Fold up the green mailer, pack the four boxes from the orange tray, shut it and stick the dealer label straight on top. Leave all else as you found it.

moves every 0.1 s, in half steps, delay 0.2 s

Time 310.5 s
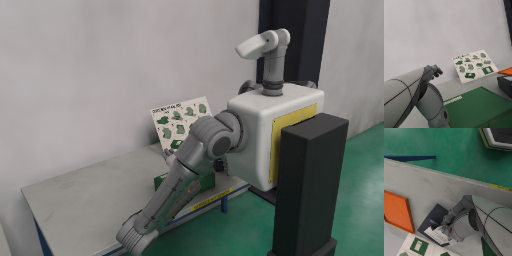C523 R545709636478500598500600500000t518545634i526555635m506556635r489551632e571615633 L482687579508580559553547429104t506539615i525358612m507357612r488356608e454673452

R516442429t501518492
R514454443t501518492i497486494
R509476472t501518492
Rt501519492
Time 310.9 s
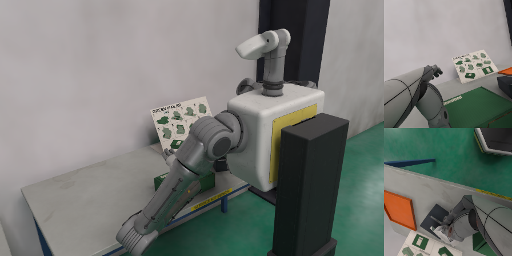C523 R548699624478501598500600499000t518545634i524556636m506556635r489551632e568613632 L482687579508580559553547429104t506539615i525358612m507357612r488356608e454673452

Rt501516494i497489495m500496498
Rt500513495i497491496m500497498
Rt500512495
Rt500512495m499497499
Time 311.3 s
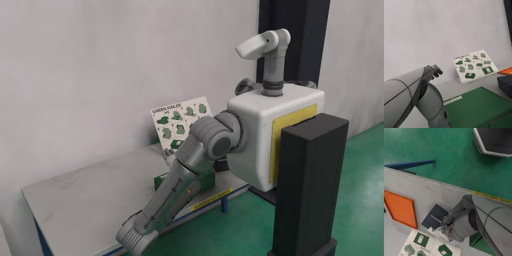C523 R549696620478500598500600500000t518545634i525555636m507556635r489551632e567613632 L482687579508580559553547429104t506539615i525358612m507357612r488356608e454673452

Rt500512495
Rt500513495
Rt500513496
Rt500513495
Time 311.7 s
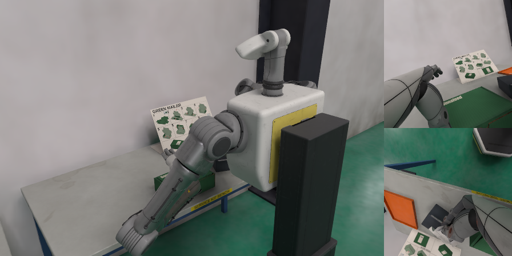C523 R549696620478500598500600500000t518545634i525555636m506556635r489551632e566613631 L482687579508580559553547429104t506539615i525358612m507357612r488356608e454673452

Rt500513495
R492494497498498499500t500513495 L497498500500504503500
R457468490491490496500t499513495 L480500500496520509500
R419444484480482493500t499513495e474414498 L462502501492538514500
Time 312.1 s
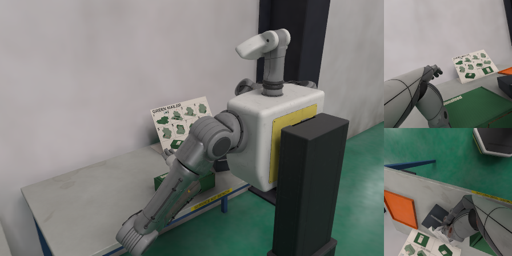C523 R549696620478500598500600500000t518545634i525556636m506556635r489551632e566613631 L482687579508580559553547429104t506539615i525358612m507357612r488356608e454673452

R397440477476476489500t499514495i498490496e470396497 L447502500489548517500
R395452473476476489500t500516494i498488495m500497498e476414495 L446504499489550517500
R397468470476476489500t500518493i497487495m500496498e479434491 L450506500488550519500e444428505
R400482466476476489500t500519492e478450489 L453506502488550519500e425384529
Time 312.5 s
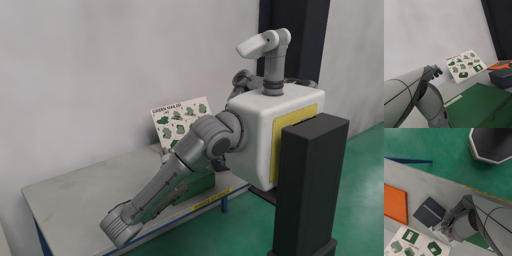C523 R535688617468512594506599489000t518545634i525555636m506556635r489551632e562600631 L475688579513584553532547418104t506539615i525358612m507357612r488356608e441659452

R401496462476474489500t500519493e475468486 L459508501489550517500e420362549
R399508461474474491500t500518493i497486494e471482483 L452510501488548519500
R398524455474474491500t499518493 L456518502488548516500
R408530455476476492500t499518493m500495498 L456516502488548516500
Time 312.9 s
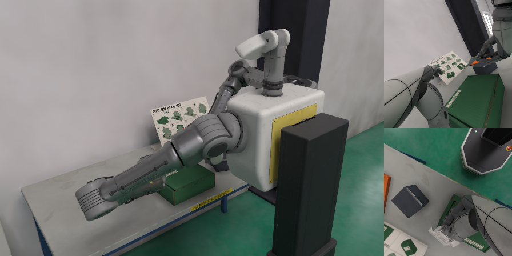C523 R513685610455530584517595475000t518545634i524556636m506556635r489551632e557590628 L466690579518590541495542409104t506539615i525358612m507357612r488356608e425637456

R445524470485484493500t499518492 L459522501487550517500
Rt499518492 L459524501488550519500
R501500498497498500500t499518492 L463528502487550520500
Rt498512496i498490496m500498499 L467526500487544517500
